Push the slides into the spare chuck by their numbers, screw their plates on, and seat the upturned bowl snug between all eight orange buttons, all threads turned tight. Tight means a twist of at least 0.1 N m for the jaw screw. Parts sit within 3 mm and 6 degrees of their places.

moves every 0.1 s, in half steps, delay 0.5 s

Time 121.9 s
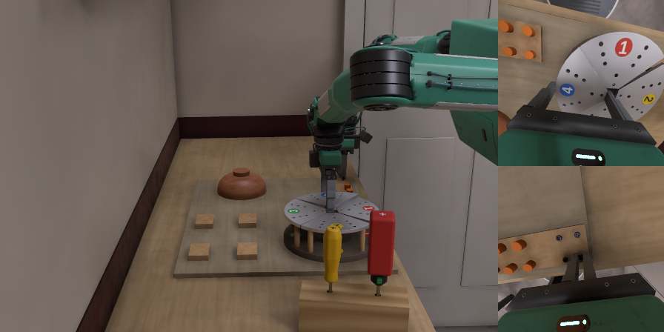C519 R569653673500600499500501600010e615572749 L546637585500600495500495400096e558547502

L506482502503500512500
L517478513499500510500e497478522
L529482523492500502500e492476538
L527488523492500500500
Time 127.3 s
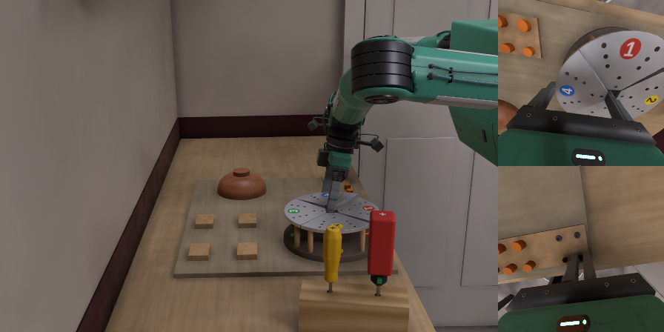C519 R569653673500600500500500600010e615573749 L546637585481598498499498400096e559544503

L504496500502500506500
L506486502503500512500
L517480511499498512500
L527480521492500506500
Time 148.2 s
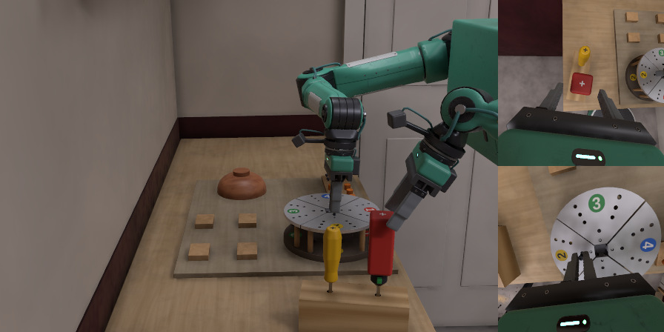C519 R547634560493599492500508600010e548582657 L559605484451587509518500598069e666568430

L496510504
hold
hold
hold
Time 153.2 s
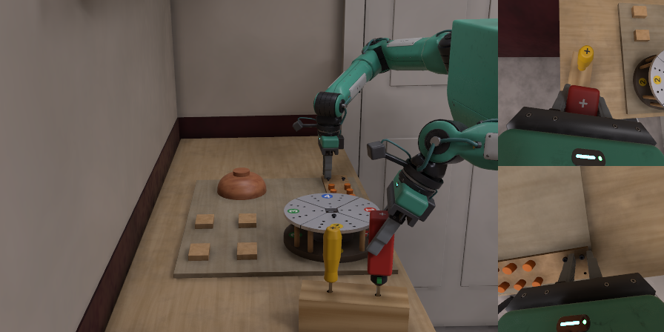C519 R558653673500600500500500600022e609575747 L553617485451587508519501598042e658563430

R502488500
R502476500
R502464502e500482502
R502454498
R501444474
R501440444
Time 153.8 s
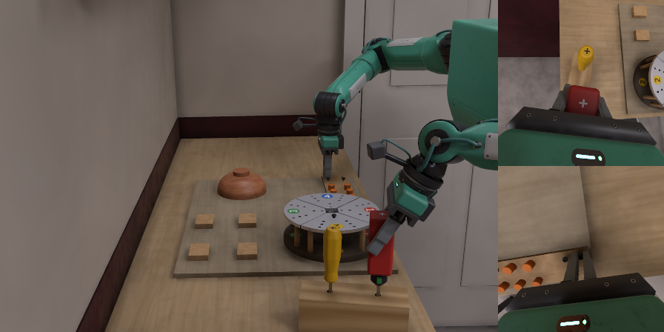C519 R558653673500600500500500600010e609575747 L553617485451587508519501598042e658563430

R501448410
R502462386
R501472374
R501478372e383516412
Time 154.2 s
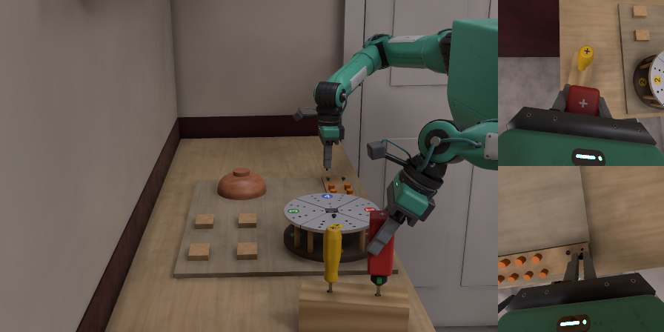C519 R558644672500600500500500600010e610572747 L553617485451587508519501598042e658563430

R503480374
R503482374498500500500
R503484374
R501484374
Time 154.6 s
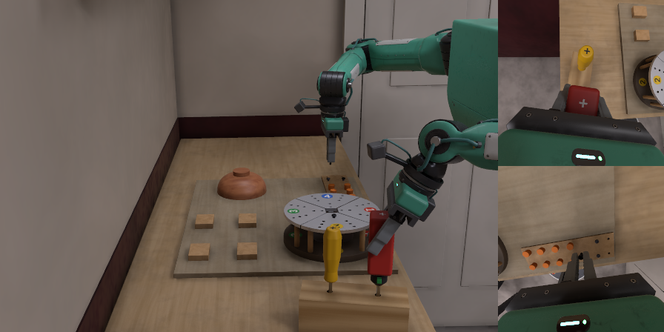C519 R558634650500600501500499600010e594574739 L553617485451587508518501598042e658563430

R501486374
R501486374
R504488376
R504490382
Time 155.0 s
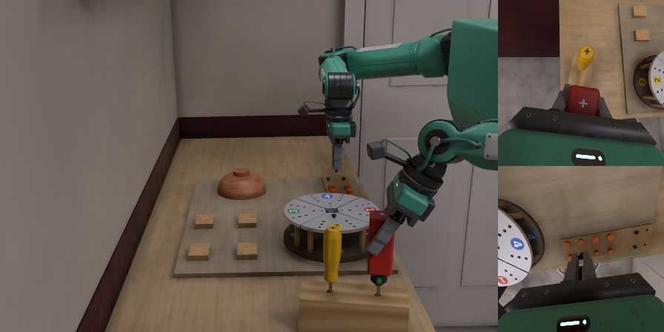C519 R558630622500600501500499600010e569578717 L553617485451587509519501598042e658563430

R503496398
R502502418498500500500
R499510448
R501516476
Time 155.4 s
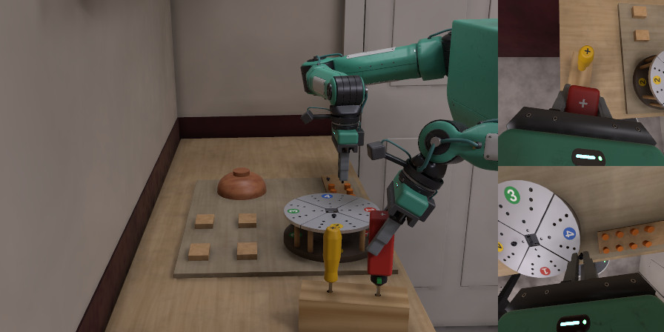C519 R558627593500600501500499600010e553580689 L553617484451587509518500598042e658563430

R502514494
R502508500
hold
hold
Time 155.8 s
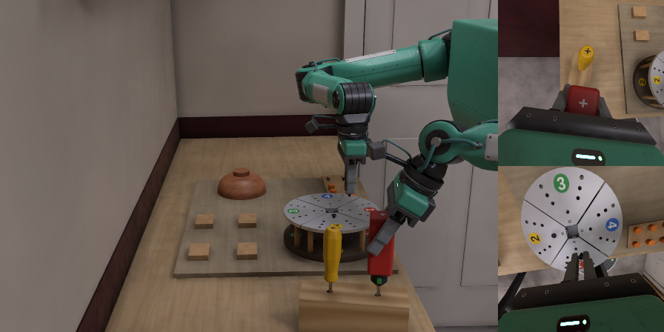C519 R558627572500600501500499600010e548580665 L553617484451587509518500598042e658563430

hold
hold
R502500504
R502500506
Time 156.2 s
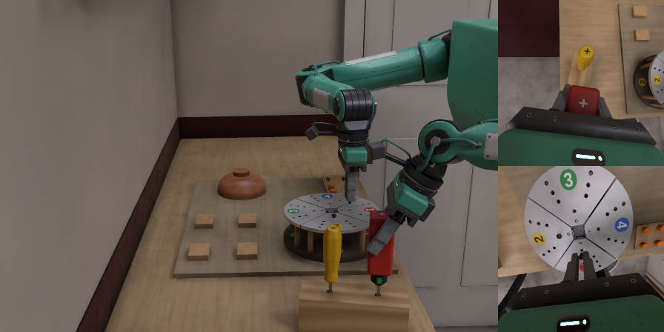C519 R558630570500600500500500600010e548582662 L553617485451587509519501598042e658563430

hold
hold
hold
hold
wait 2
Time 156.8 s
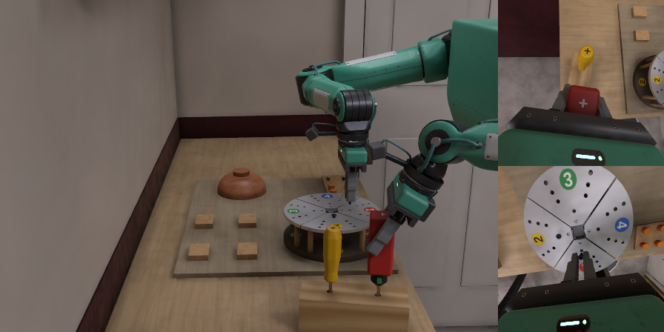C519 R558631570500600500500500600010e548582662 L553617485451587509519501598042e658563430

R502506502492500502500
R504514502484500503500
R504516504488500501500
R502514504494500500500
R502514502
R502514502
hold
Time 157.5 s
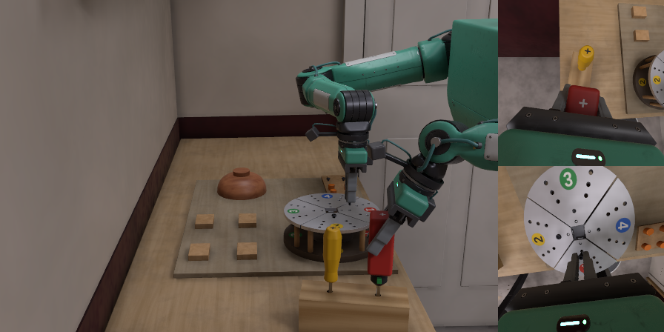C519 R558632570499600496500504600010e548583663 L553617484451587509519500598042e658563430

hold
hold
R502498502500500500513
hold
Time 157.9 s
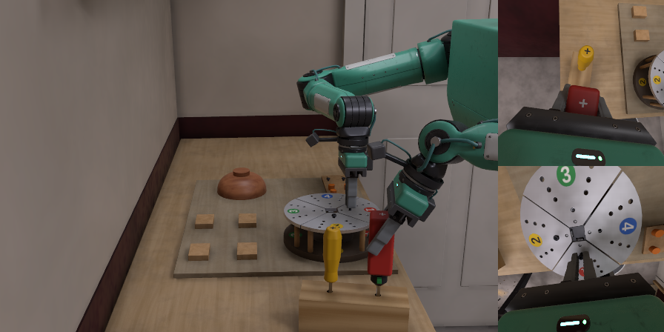C519 R558635570499600492500508600010e549586667 L553617485451587509519501598042e658563430

hold
hold
hold
hold
R502478502
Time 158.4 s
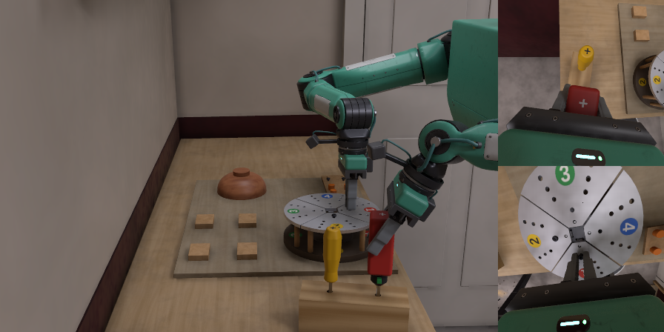C519 R558636570499600492500508600013e549586667 L553617485451587509519501598042e658563430

R502460506
R503460526
R507472552
R510484584502500500500
R514496609
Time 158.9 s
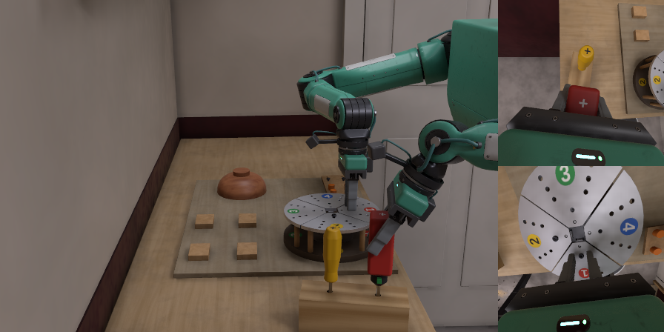C519 R558636570499600492500508600023e549586667 L553617485451587509519501598042e658563430

R516504623504500500500
R517510629
R517514629504500500500
R517516629
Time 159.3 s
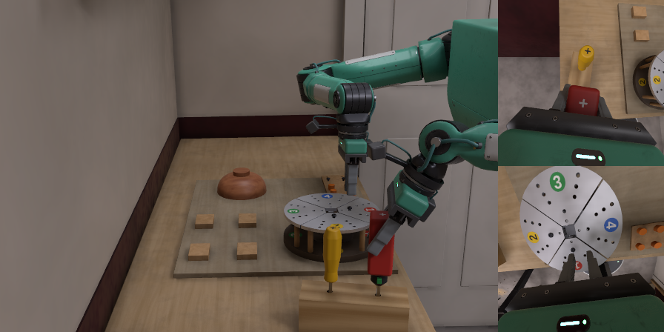C519 R559628578499600492500508600023e549582672 L553617484451587509519500598042e658563430

R517520629504500498500
R517522627506500498500
R517524627
R517528625504500500500
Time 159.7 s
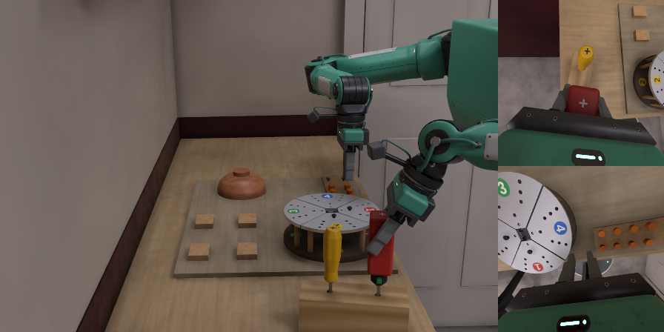C519 R562630605499600494500506600023e557581697 L553617485451587509519501598042e658563430

R516534621504500500500
R514540615504500500500
R511548594504500500500
R507552564
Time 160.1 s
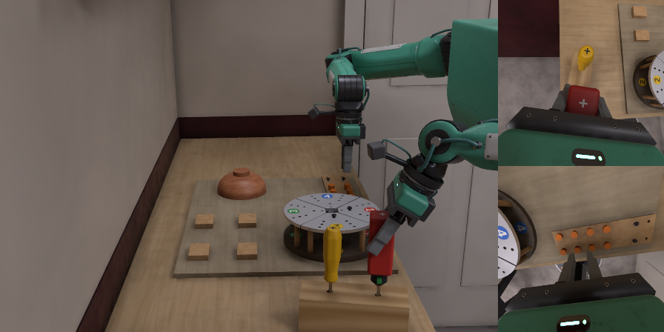C519 R565634629500600497500503600023e575580724 L553617485451587509519501598042e658563430

R504548532e520498509
R503538510
R502522500
R502510500
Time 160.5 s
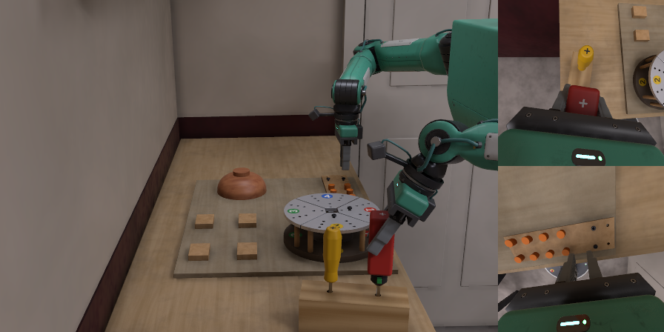C519 R568641656500600499500501600023e601575743 L553617485451587509519501598042e658563430

hold
hold
hold
hold
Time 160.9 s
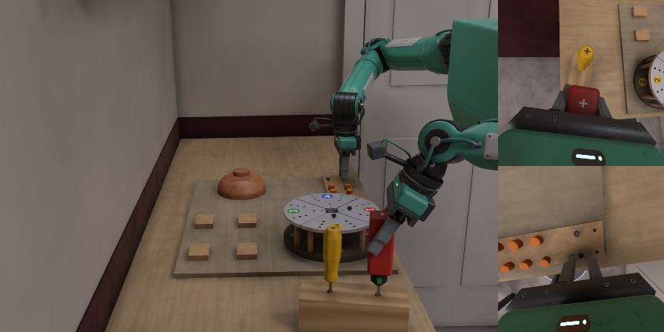C519 R569653665500600500500500600023e608575746 L553617485451587508519501598042e658563430

hold
R500500500
hold
R502498500
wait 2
R502500500500500500477
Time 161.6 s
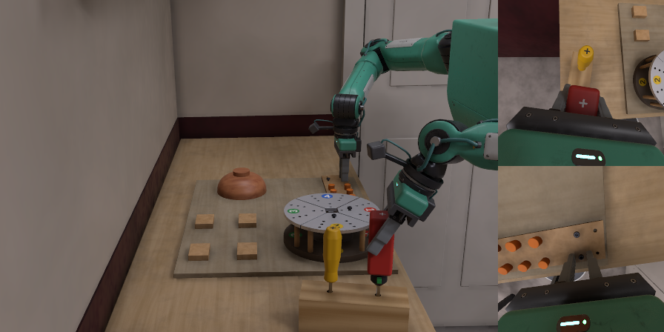C519 R569653665500600500500500600023e608575746 L553617485451587508519501598042e658563430

hold
hold
hold
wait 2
R502488502
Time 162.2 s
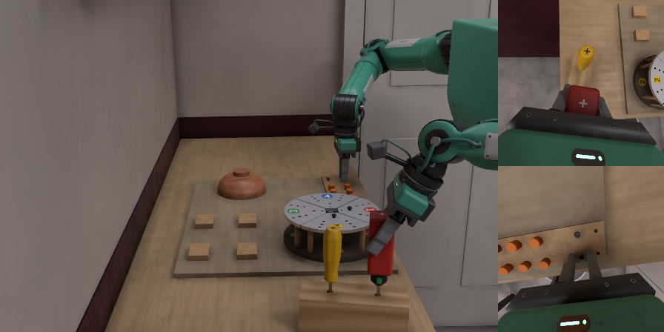C519 R569653665500600500500500600023e608576746 L553617485451587509519501598042e658563430

R502476502
R502464502
R500454498
R495438476
R485430451
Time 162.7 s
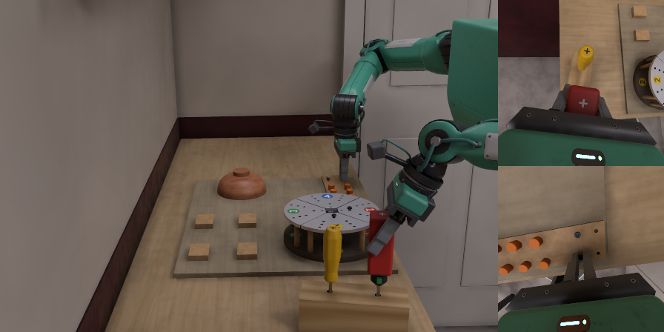C519 R569653665500600500500500600010e608576746 L553617485451587509519501598042e658563430

R474442419
R467458396e378512426
R462470384
R462478382
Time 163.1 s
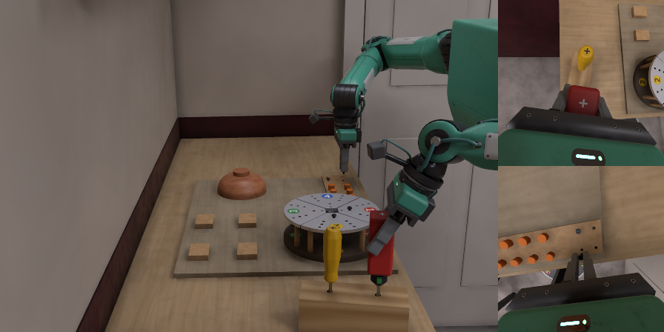C519 R569644664500600500500500600010e609573747 L553617485451587508519501598042e658563430

R462482382
R464484382
R462486382
R462486382e430500388
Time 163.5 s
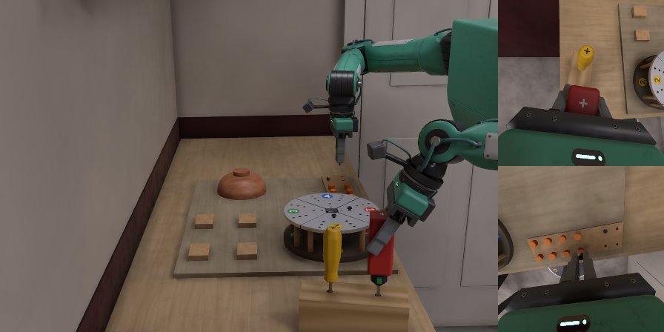C519 R562633644500600500500500600010e590575736 L553617485451587508518501598042e658563430

R462488382e440496385
R462490384e450496384
R462492386
R464494392
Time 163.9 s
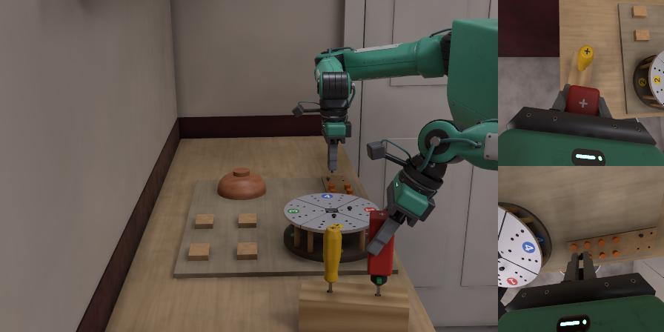C519 R553629618501600501500499600010e566578713 L553617485451587509519501598042e658563430

R469498407
R474504427
R484512455
R491518480
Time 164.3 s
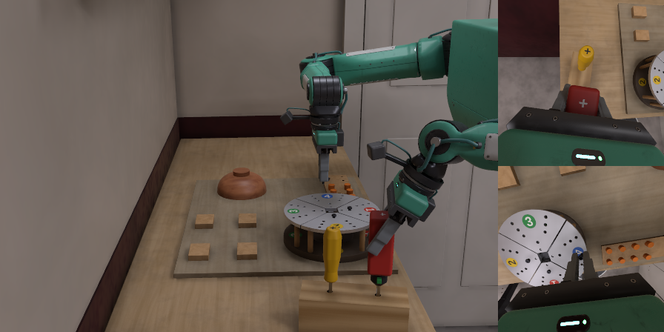C519 R545627594500600501500499600010e552577686 L553617485451587509518500598042e658563430

R496514496
R500506502
R502502502
hold
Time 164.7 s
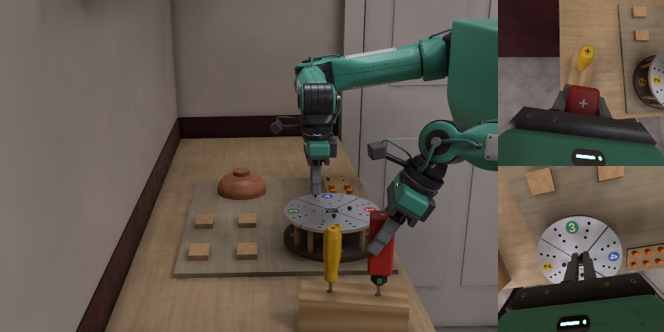C519 R538627571500600501500499600010e547577665 L553617484451587509518500598042e658563430

hold
hold
hold
hold
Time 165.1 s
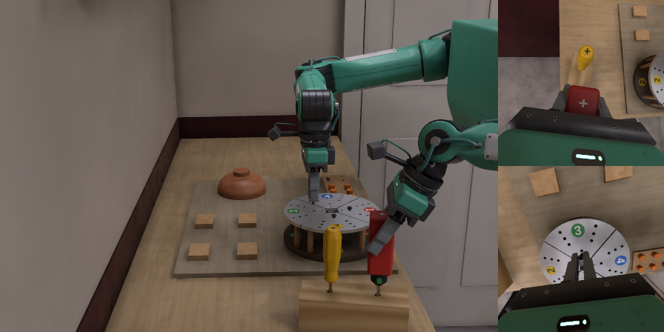C519 R537630570500600500500500600010e547578662 L553617485451587509519501598042e658563430

R502498504
hold
R502498504
hold
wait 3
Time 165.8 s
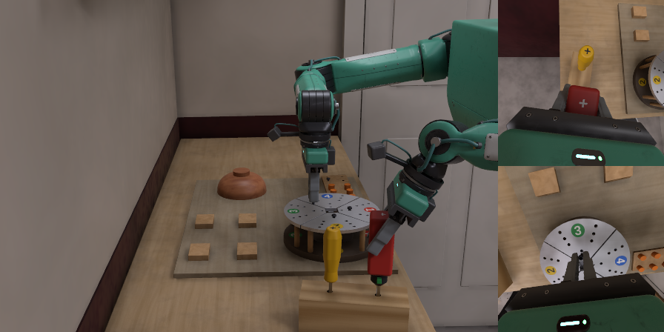C519 R537630570500600500500500600010e547578662 L553617485451587509518500598042e658563430

hold
R504504502490500501500
R504510502482500501500
R504512506480500501500
R502510504484500501500
R502512502492500500500
R502512500
R502512502
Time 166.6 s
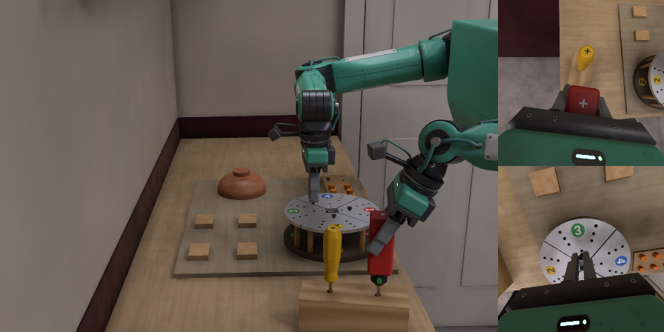C519 R537631570500600499500501600010e547579664 L553617485451587509519500598042e658563430

R502510502
R502506504
hold
hold
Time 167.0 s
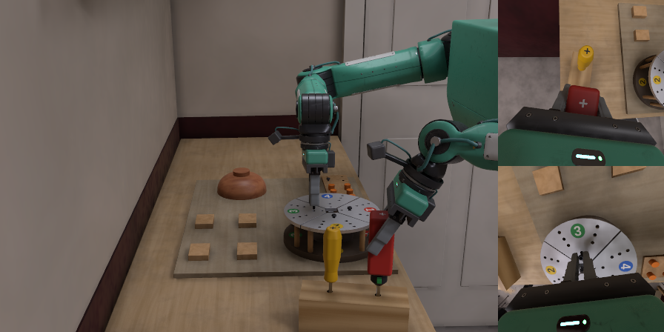C519 R537634570499599486500514599010e549584670 L553617485451587509519501598042e658563430

hold
R502498502498500500513
hold
hold
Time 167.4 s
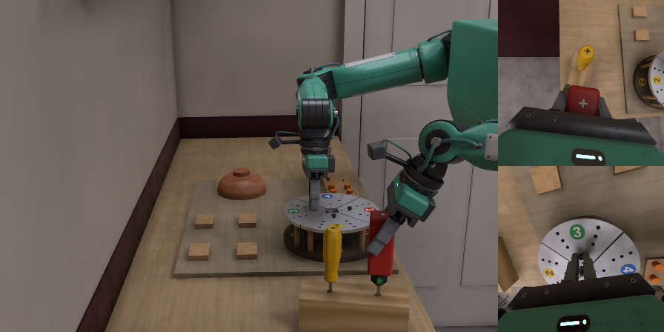C519 R537636570499599486500514599010e549585670 L553617485451587509519501598042e658563430

hold
hold
hold
R502478502
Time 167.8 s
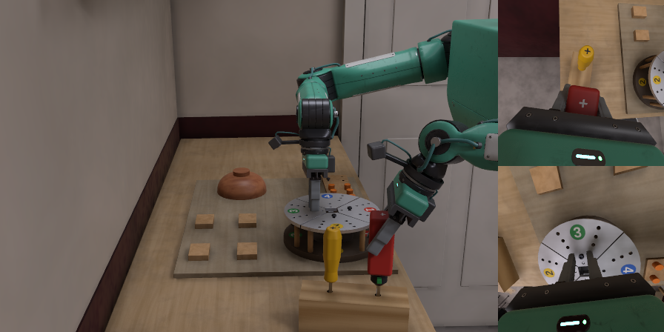C519 R537636570499599486500514599023e549585670 L553617485451587509519500598042e658563430

R502460506
R507460526
R513470551502500500500
R518482585504500500500
R526494611504500500500
R529504625506500500500
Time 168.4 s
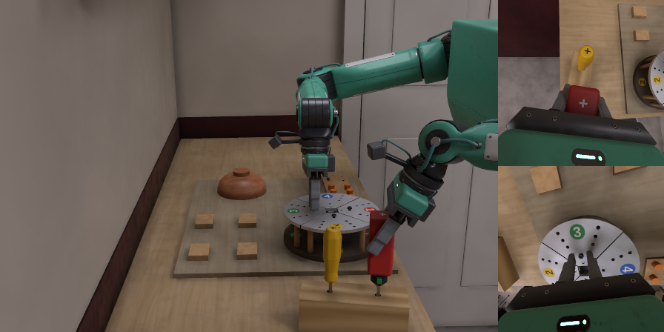C519 R537636570499599486500514599023e549584670 L553617485451587509519501598042e658563430

R531510629506500500500
R531514629506500500500
R531518629508500500500
R529520629508500498500
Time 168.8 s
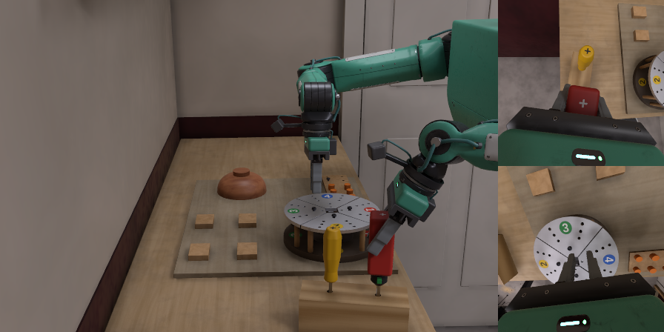C519 R539628578499599487500513599023e551580680 L553617484451587509519500598042e658563430

R529522629506500498500
R529524629506500500500
R529526627506500500500
R528534623506500500500
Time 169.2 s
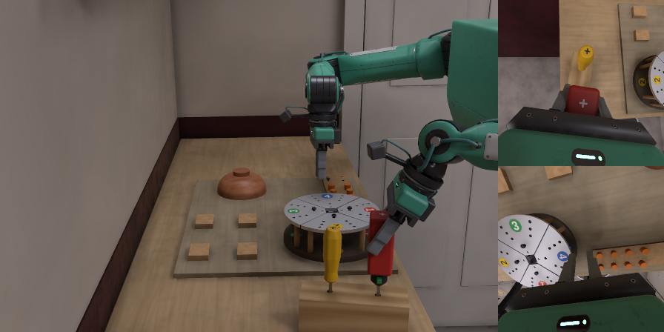C519 R546630608499600491500509600023e561580705 L553617485451587509519501598042e658563430

R526540617506500500500
R523548593506500500500
R515552565
R508548534
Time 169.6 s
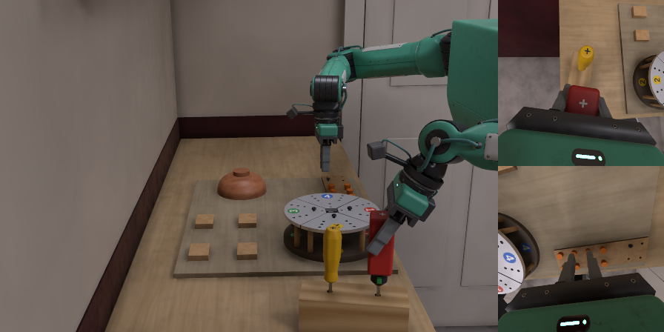C519 R552635637499600495500505600023e580578728 L553617485451587509519501598042e658563430

R503538510
R502524500
R502510500
R502502500
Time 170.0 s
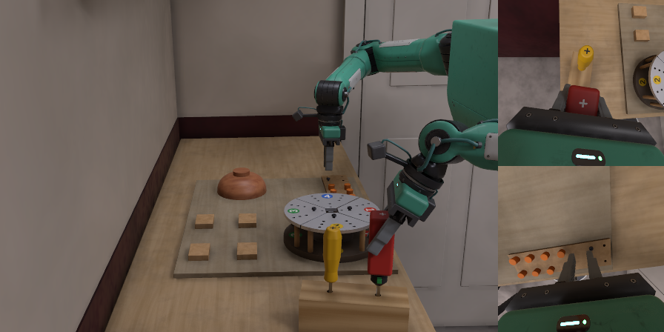C519 R558644661500600499500501600023e600576743 L553617485451587508518501598042e658563430

hold
hold
hold
hold
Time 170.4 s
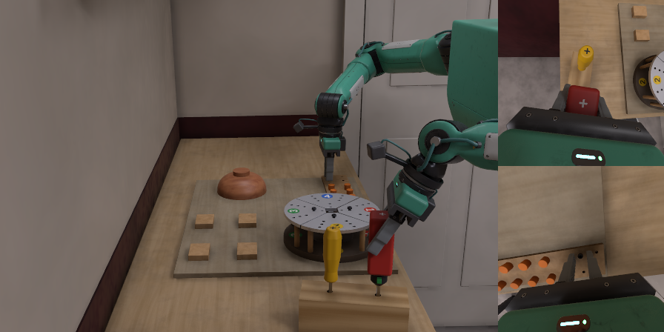C519 R558652665500600500500500600023e604577744 L553617485451587508519501598042e658563430

hold
R500500500
hold
R502498500
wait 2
R502500500500500500477
